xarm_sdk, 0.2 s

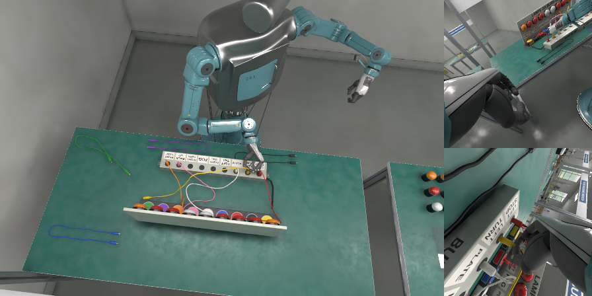R 439 -211 81, 43 -78 -46, 85 52 -10, 0, tips 18 39 107, 19 51 108, 7 46 63. L 374 396 189, -16 -20 -97, -77 64 0, 10, tips 17 -29 106, 17 -65 108, 6 -43 74. Base. Camera 731 -567 1293, -34 23 -91, 50 87 3
right.set_servo_cartesian([438.6, -211.4, 80.9, -168.2, 61.9, 132.0])
right.set_gripper_position(0)
right.move_thumb(18.2, 39.4, 106.7)
right.move_index(19.1, 51.4, 108.0)
right.move_middle(6.5, 45.6, 62.6)
left.set_servo_cartesian([374.1, 396.2, 188.9, -179.8, -15.0, -130.1])
left.set_gripper_position(88)
left.move_thumb(17.4, -29.1, 106.3)
left.move_index(17.5, -64.8, 107.9)
left.move_middle(6.3, -43.3, 74.1)
base.move(0.0, 0.0, 0.0)

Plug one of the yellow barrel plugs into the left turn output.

right.set_servo_cartesian([438.6, -211.4, 78.9, -168.2, 61.9, 132.0])
right.move_thumb(19.2, 50.4, 99.7)
right.move_index(21.1, 43.4, 100.0)
right.move_middle(6.5, 46.5, 65.6)
left.set_servo_cartesian([375.9, 395.9, 188.8, -179.9, -15.0, -130.1])
left.set_gripper_position(90)
left.move_thumb(17.4, -28.5, 106.7)
left.move_index(17.3, -64.4, 107.8)
left.move_middle(6.3, -43.7, 74.2)
base.move(0.0, -0.1, 0.0)
